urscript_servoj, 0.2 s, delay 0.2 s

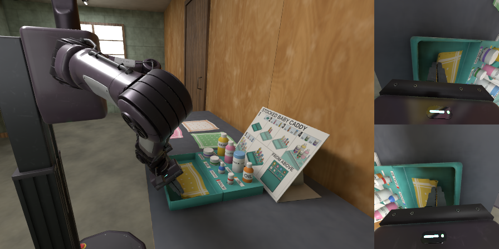R joints 70 68 -129 130 -6 -62 27, 346 -238 28, 51 -10 -85, -84 15 -52, 2. L joints 86 -5 -129 104 -57 -44 98, 383 -44 27, 51 -10 -85, 84 -15 52, 2. Torso joints 763. Base. Camera 105 -782 493, 42 85 -32, 90 -44 1
servoj([1.2152, 1.1842, -2.2536, 2.2605, -0.0975, -1.0832, 0.4765]) # right
rq_move(249) # right
servoj([1.5001, -0.0897, -2.2470, 1.8086, -0.9976, -0.7674, 1.7048]) # left
rq_move(250) # left
set_torso([0.763])
set_base([0.000, 0.000, 0.0000])

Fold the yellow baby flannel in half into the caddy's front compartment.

servoj([1.2165, 1.1832, -2.2545, 2.2592, -0.0963, -1.0818, 0.4767]) # right
rq_move(248) # right
servoj([1.5016, -0.0906, -2.2455, 1.8068, -0.9975, -0.7657, 1.7033]) # left
rq_move(255) # left
set_base([0.000, 0.000, 0.0005])
